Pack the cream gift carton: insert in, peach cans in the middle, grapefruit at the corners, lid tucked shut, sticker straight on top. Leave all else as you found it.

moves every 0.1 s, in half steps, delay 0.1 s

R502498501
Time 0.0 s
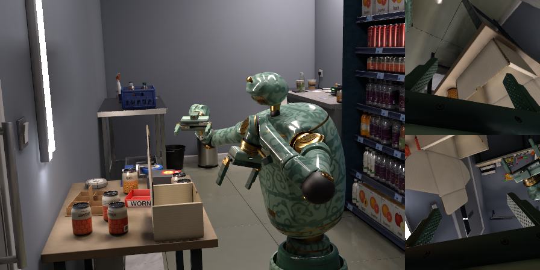C510 R485583719484522404599501483110e505611831 L521615639461591512418471450110e577601580

R502484501
R502464501 L502498501
R500440500
R500418500
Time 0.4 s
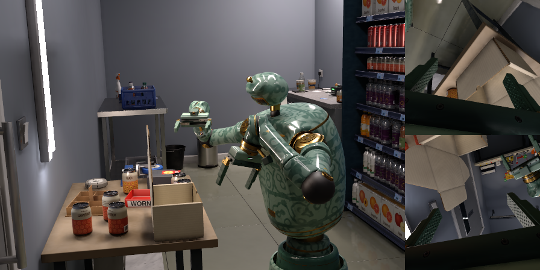C510 R485575719484522404599501483110e501608828 L521614639461591512418471450110e577600580

R501404498
R501398498
R500402500
R500402500
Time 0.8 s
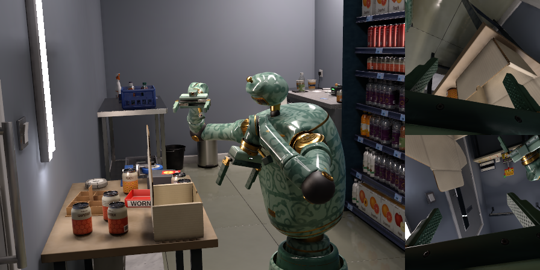C510 R485554719484523404599501484110e491596819 L521614639461591512418471450110e577600580

R500420500
R502438501
R502464501
hold
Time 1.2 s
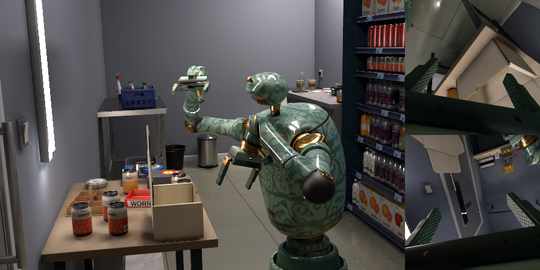C510 R485540719484523404599501484110e487586814 L521614639461591512418471450110e577600580

hold
hold
R502498501
R504496500498498499500
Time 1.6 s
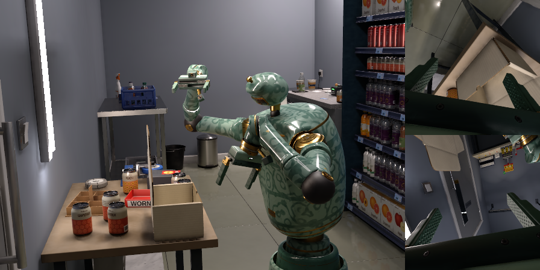C510 R485540719484522404599501484110e487586814 L521614639461591512418471450110e577600580

R511494496497496497500e500498500
R517492492495492491500e501498503
R524488491494488489500e501496503
R529486489490486487500e503494503
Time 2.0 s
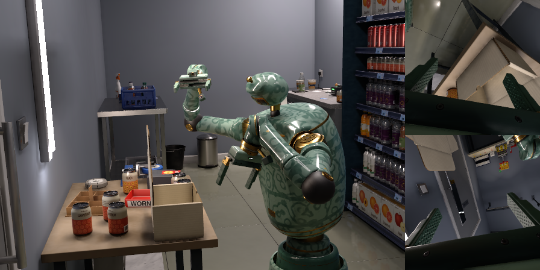C510 R489539717491520402599495490110e487586814 L521614639461591512418471450110e577600580

R535480489488484482500e504494506
R540476489486482476500e506492507
R542468490484480471500e506490507
R542462490480478465500e506492507
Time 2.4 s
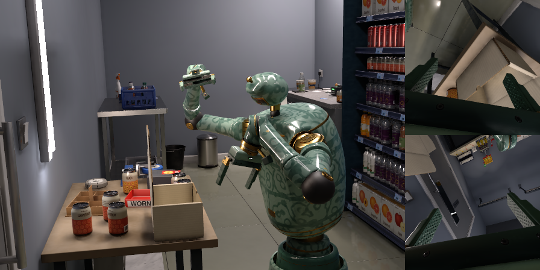C510 R497533715506510401597477504110e488584815 L521614639461591512418471450110e577600580

R538456493478478460500e504496506 L500500500
R533448499478478455500e506492507
R525440502477480448500e509488510
R515434506473482442500e509488509
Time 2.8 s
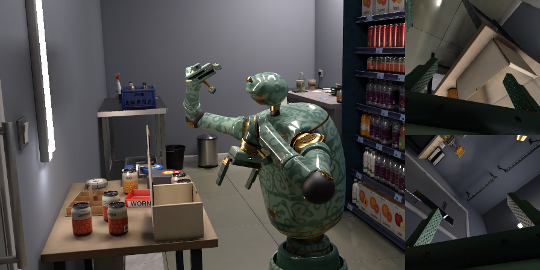C510 R504522714522488403582448525110e490581817 L521615639461591512418471450110e577601580

R499428513472482435500e510490511
R477426516471484428500e510490511
R457428518471488422500e508492508
R434436521473490418500e508492508
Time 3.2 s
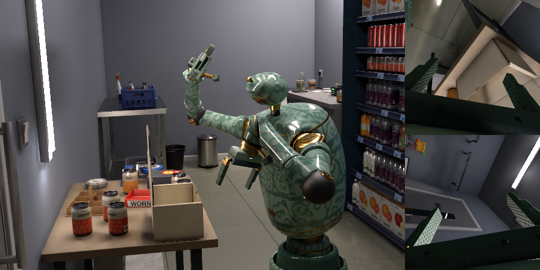C510 R499507717518457412541422547110e492579819 L521615639461591512418471450110e577601580

R412446525470494415500
R393464529472500411500
R374486532473504407500e517486516
R362510535474510405500e512490512
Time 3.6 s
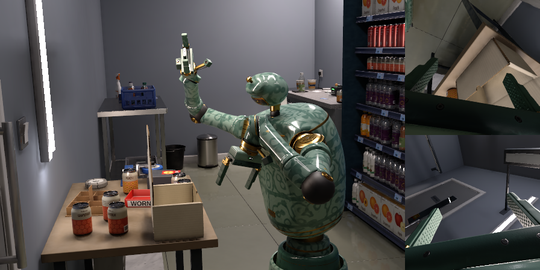C510 R476498723483438424486425565110e495577822 L521614639461591512418471450110e577601580

R357540537477514404500
R357568542479518403500
R370592547480522406500
R384614554485526406500e516490514 Le500500500
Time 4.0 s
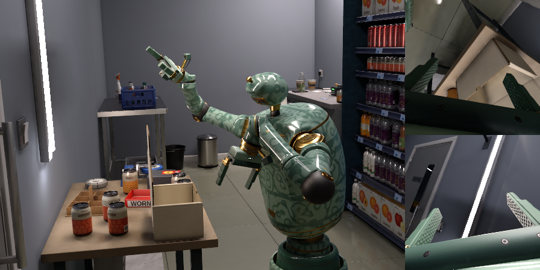C510 R445512732434456439452462579110e497576824 L521615639461591512418471450110e577601580

R403630556490528410500e517490512
R425642561492532413500e515492511
R451648561495532417500e513494510
R474646563500530421500e512494508
